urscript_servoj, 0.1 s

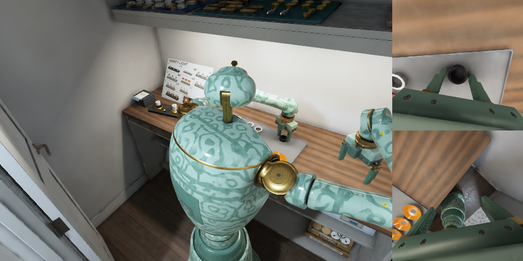R joints 126 74 -97 124 -118 129 -152, 370 -336 1087, -2 0 -100, -39 -92 1, 110. L joints 95 12 -104 68 119 -90 75, 564 69 868, -1 1 -100, -13 -99 -1, 55. Torso joints 299. Base. Camera -362 -483 1772, 42 66 -63, 79 -60 -10
servoj([2.2000, 1.2994, -1.6843, 2.1623, -2.0679, 2.2561, -2.6607]) # right
rq_move(0) # right
servoj([1.6553, 0.2174, -1.8085, 1.1864, 2.0700, -1.5780, 1.3065]) # left
rq_move(127) # left
set_torso([0.299])
set_base([0.000, 0.000, 0.0000])

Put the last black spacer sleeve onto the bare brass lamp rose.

servoj([1.6436, 0.2141, -1.8093, 1.1775, 2.0568, -1.5667, 1.2996]) # left
